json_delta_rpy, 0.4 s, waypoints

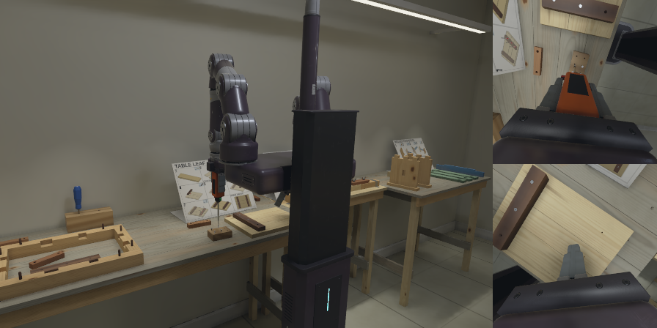R 344 -219 904, 29 29 -91, 71 -71 0, 0. L 325 121 1036, 0 -1 -100, -100 0 0, 46. Base. Camera -877 774 1414, 82 -54 -20, -55 -84 2

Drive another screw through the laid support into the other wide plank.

{"right": {"position": {"x": 0.1, "y": 0.5, "z": -0.5}, "rotation": {"roll": 0.0, "pitch": -0.4, "yaw": -0.2}}, "left": {"position": {"x": -8.1, "y": -30.6, "z": 30.0}, "rotation": {"roll": 0.1, "pitch": -0.3, "yaw": 0.2}, "grip": 0.39}, "base": {"forward": 0.2, "left": -0.1, "turn_left": 0.0}}
